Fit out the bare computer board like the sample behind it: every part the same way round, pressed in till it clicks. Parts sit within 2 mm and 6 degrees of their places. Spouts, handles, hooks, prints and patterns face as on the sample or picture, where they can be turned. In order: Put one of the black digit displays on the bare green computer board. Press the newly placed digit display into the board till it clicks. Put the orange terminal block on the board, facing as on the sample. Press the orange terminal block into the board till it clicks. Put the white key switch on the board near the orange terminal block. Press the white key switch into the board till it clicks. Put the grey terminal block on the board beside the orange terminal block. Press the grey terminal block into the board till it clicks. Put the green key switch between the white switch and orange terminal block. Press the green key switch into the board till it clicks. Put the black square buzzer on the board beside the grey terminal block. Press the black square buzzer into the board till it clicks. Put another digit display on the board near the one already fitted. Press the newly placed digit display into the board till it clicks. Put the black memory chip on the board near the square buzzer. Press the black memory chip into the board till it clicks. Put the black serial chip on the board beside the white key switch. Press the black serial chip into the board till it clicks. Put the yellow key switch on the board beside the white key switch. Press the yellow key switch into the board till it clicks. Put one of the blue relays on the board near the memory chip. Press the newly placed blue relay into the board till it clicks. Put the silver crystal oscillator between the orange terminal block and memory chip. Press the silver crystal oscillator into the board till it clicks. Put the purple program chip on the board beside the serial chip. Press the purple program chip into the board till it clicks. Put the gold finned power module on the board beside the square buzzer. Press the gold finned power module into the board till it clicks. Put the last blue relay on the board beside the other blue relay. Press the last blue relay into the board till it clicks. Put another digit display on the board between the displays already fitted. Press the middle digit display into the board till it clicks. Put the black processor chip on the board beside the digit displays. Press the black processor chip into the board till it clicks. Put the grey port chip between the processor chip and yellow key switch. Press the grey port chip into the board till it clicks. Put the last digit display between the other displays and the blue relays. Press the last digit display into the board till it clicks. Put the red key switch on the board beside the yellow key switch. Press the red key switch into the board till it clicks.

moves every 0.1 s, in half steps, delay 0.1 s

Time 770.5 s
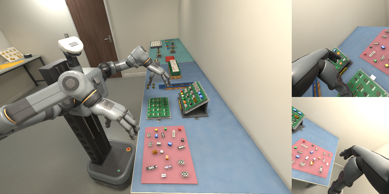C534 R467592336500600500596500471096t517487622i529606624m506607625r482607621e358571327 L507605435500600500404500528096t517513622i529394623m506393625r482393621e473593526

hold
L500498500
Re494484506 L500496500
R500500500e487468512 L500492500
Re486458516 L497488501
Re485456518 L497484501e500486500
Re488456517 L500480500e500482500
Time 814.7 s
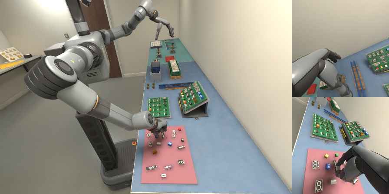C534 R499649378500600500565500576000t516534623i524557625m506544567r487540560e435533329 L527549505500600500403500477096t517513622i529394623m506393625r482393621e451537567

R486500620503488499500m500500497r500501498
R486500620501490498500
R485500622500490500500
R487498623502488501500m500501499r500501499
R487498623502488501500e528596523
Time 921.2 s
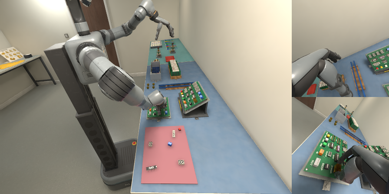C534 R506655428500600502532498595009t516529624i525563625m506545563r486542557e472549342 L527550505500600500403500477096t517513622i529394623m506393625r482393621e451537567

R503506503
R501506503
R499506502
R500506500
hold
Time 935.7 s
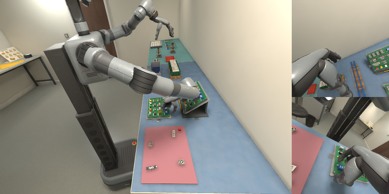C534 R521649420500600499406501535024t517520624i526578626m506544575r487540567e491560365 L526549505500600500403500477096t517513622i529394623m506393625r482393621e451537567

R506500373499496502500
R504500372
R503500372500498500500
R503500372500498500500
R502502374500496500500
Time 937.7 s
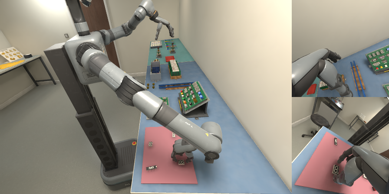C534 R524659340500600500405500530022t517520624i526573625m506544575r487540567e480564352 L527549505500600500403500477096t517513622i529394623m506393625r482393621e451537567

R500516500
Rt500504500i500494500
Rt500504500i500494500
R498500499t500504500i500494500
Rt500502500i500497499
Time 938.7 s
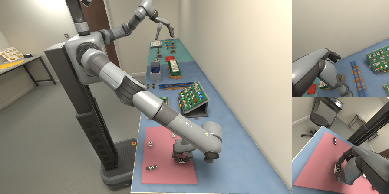C534 R524658341500600499406500533012t516525623i525564625m506544572r487540564e480563352 L527550505500600500403500477096t517513622i529394623m506393625r482393621e451537567

R497456564501546503500m500500497r500500497
R496470577501558503500m500500497r500500497
R496482583502562501500e471470473
R496490585502562501500t503511498m500500497r500501497
R495496587502562501500
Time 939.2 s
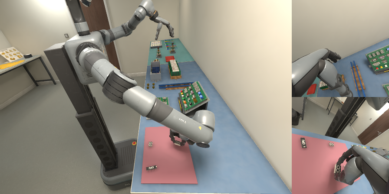C534 R523649358499600499428500569012t515525623i525564625m506544568r487540560e473553343 L527549505500600500403500477096t517513622i529394623m506393625r482393621e451537567

R495498587502564501500m500500497
R496500585503564499500m500501498r500501499
R496502585503562499500
R496502585503562499500
R497500586503564499500
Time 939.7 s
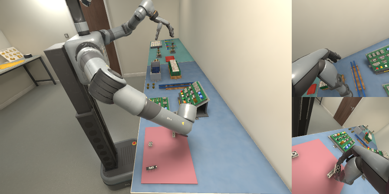C534 R521649384499600500483500599012t516525624i525564625m506545564r487542557e466548338 L527549505500600500403500477096t517513622i529394623m506393625r482393621e451537567

R496500585502564501500
R496500585502564501500
R496502585501562498500
R496502583501560498500
R497502569501550498500
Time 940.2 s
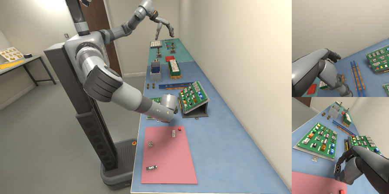C534 R520649405499600501536499593012t516525624i525564625m506545564r487542557e464545337 L527549505500600500403500477096t517513622i529394623m506393625r482393621e451537567

R498500554503536499500
R498498548502530501500
R497498544502530501500
R500498553500542500500e561476555
R496502571498554499500e559506557
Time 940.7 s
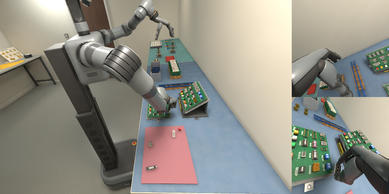C534 R520648422501600503570497571012t516525624i525564625m506545564r487542557e479536347 L527550505500600500403500477096t517513622i529394623m506393625r482393621e451537567

R493504576496560501500e551536554
R491504580497562501500e546558556
R492504584498562499500e551560573
R493504587498562499500e552560592
R493508587498560499500e545562603
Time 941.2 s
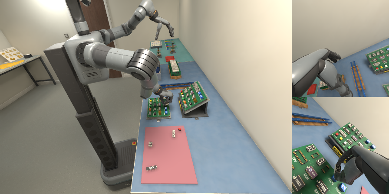C534 R519649444502600501598498522012t516525624i525564625m506545564r487542557e493545363 L527550505500600500403500477096t517513622i529394623m506393625r482393621e451536567

R495508587500560500500e533562605
R494512576500552500500e519560596
R493518561500544500500t504511497i499488496m500500499r500501499e508554581
R495522539500528500500
R497524520500514500500
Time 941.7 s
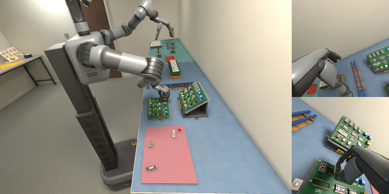C534 R518652464502600500597498474013t517525624i525564625m506545563r486543556e501560389 L527550505500600500403500477096t517513622i529394623m506393625r482393621e451537567

R500516506
R499506502
hold
hold
R501504498500494500500
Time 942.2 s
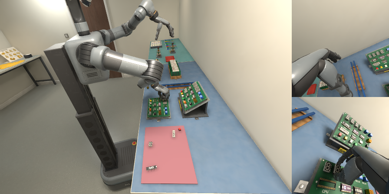C534 R518655465502600500595498470013t518525623i525563625m506545563r486543556e500564393 L527549505500600500403500477096t517513622i529394623m506393625r482393621e451537567

R503506499499490502500t501511498i499489497
R503506497
R501506498
R501508498
R500506500
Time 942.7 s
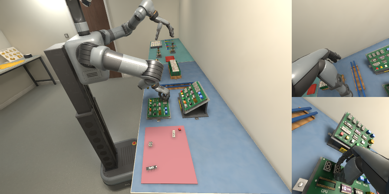C534 R518657465501600500597499475013t517525623i525563625m506545563r486543556e500564392 L527550505500600500403500477096t517513622i529394623m506393625r482393621e451537567

hold
R500502500
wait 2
Rt502509498i499492497
R500500500t501503499i500497499
Rt500499500i500501500
Rt500499500i500501500
R500498500t500498500i500502500
R500496500t500498500i500502500
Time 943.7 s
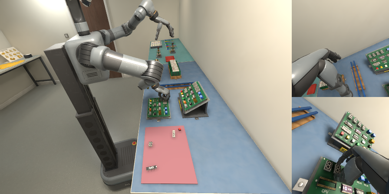C534 R518657465501600500597499475015t516523623i525565625m506545563r486543556e500565392 L527550505500600500403500477096t517513622i529394623m506393625r482393621e451537567

R500492500t500495500i500506500m500500502r500499502
R498486499t500497500m500500506r500499505
R494486500t501500500m500498507r500499505
R489490502t500502500i500501500m500499507r500499505
R480494503t500502500m500500506r500499505
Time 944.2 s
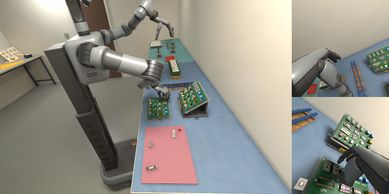C534 R517655465501600500597499474021t517520623i526571625m506543569r487542561e500563391 L527549505500600500403500477096t517513622i529394623m506393625r482393621e451537567

R473498503499502502500r500499505e501500504
R474500502e501500504
R480502502m500500501e501500504
R489508500m500500501e499506504
R498516499
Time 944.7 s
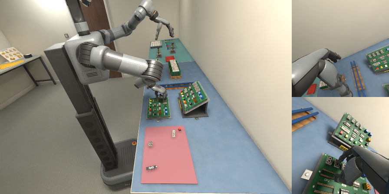C534 R511654465500600500596500474020t517522623i526571625m506544574r487541566e500564393 L527549505500600500403500477096t517513622i529394623m506393625r482393621e451537567

R501526498
R501536498
R498536499
hold
Ri500504502
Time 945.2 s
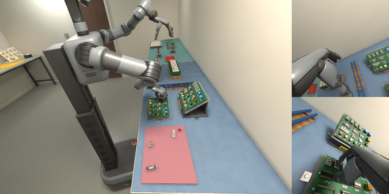C534 R512655465504600500596496473018t517522623i525568624m506544575r487541566e499565393 L525549504500600500403500477096t517513622i529394623m506393625r482393621e452537567

hold
R494530498i500505502
R494520498i500506502
R496508499i500506502
R498508499i500505502e486526480
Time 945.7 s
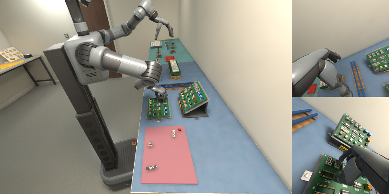C534 R512655465504600500596497473019t517522623i526570624m506544575r487541566e499565393 L526549504500600500403500477096t517513622i529394623m506393625r482393621e451537567

R500508500i500505502e468560465
Re456574463
Re450576468
Re446574473
R503512497i500503500e440572479
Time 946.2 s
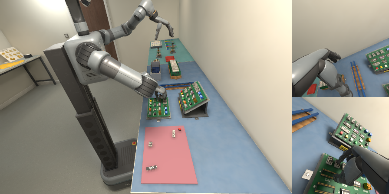C534 R511655466501600500596499474020t517522623i526572626m506544575r487541566e491579386 L526549505500600500403500477096t517513622i529394623m506393625r482393621e451537567

Re436570484
Ri500503500e433566491
Re429564498
R499512497499500502500e425560503
Ri500503500e423556509
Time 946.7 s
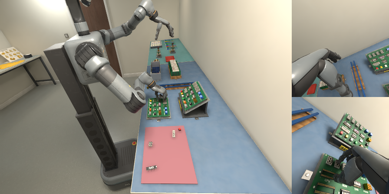C534 R512655466501600500596499473020t517522623i526571625m506544575r487541566e474597382 L526549505500600500403500477096t517513622i529394623m506393625r482393621e451537567

Re420552517
R501512496i500502500e419548525
Re418542529
Re418536535
Ri500502500e418530541
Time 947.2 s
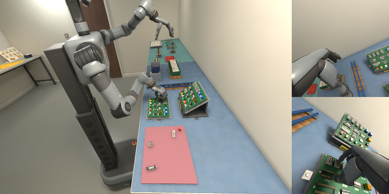C534 R512655466501600501596499473020t517522623i526572625m506544575r487541566e454610387 L526549505500600500403500477096t517513622i529394623m506393625r482393621e451537567

R499512497i500501501e418524547
R499512496t500498500i500504501e418516552
R496500482t500492500i501510501e438508527
R492482461499498504500t500487500i502518500e461502491
R488472430499494502500i501516499e466498452
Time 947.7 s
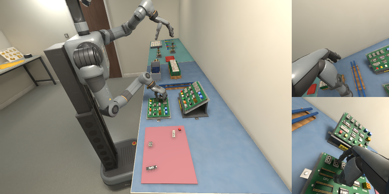C534 R511654464501600500596499473024t517519623i526575625m506544575r487541566e433616398 L526549505500600500403500477096t517513622i529394623m506393625r482393621e451537567

R483474403500494500500i500505499e457492423
R478484386500494500500i500498500e450484408
R475492379498492499500
R475496379498492499500i500497500
R476498379500494500500
